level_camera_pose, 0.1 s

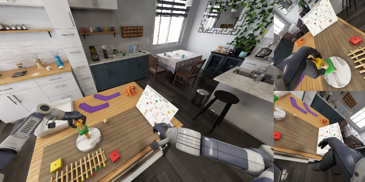R 123 514 243, 0 100 0, -26 0 97, 70, tips 15 5 125, 24 90 126, 6 89 125, -10 40 66, -22 39 60. L -413 595 376, 3 100 -4, -78 0 -62, 36, tips 16 -21 124, 24 -73 126, 6 -72 125, -10 -41 59, -22 -40 53. Base. Head 0 37. Camera 1706, 0 61 79, 100 0 0
R531629311500600500474500597070t500500500i500500500m500500500r500500500l500500500 L397649344503600496422500438036t500500500i500500500m500500500r500500500l500500500 B500500500 E500500

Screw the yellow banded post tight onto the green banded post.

Rt500501500i500500499l501500500 L397648344504600498454500411038t499500500i500499500m500499500r500500503l501501505
